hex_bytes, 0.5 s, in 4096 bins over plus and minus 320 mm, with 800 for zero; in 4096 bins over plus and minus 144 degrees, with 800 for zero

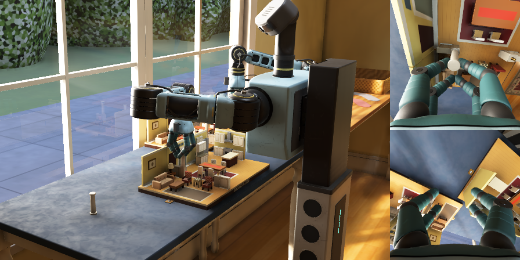R 176 471 2075, -1 100 0, -4 0 -100, 57, tips 19 -36 131, 19 37 131, -19 36 131, -19 -36 131. L -43 568 1734, -2 100 1, 89 3 -45, 8, tips 18 11 130, 19 -13 130, -19 -5 130, -19 5 130. Base. Camera 671, 0 27 96, 100 -1 0

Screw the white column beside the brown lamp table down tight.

8008008008008008007D98008008008008008008008008008008008008017EE8017FD801867FFF800800800800800800800800800800800800800800800
